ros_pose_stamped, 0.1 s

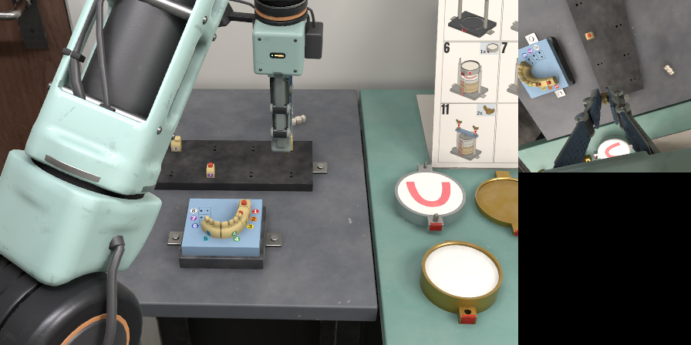R 554 -31 95, 1 0 -100, 99 16 1, 15. Base. Camera -218 -236 701, 73 23 -65, 27 -96 -3
pose: {position: {x: 0.5540, y: -0.0310, z: 0.0951}, orientation: {x: 0.646, y: 0.763, z: 0.004, w: 0.002}}
gripper: {position: 0.0153}
base: {forward: 0.0000, left: 0.0000, turn_left: 0.000}

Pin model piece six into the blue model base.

pose: {position: {x: 0.5310, y: -0.0185, z: 0.1006}, orientation: {x: 0.721, y: 0.693, z: 0.002, w: 0.002}}
gripper: {position: 0.0090}
base: {forward: -0.0002, left: 0.0000, turn_left: 0.000}
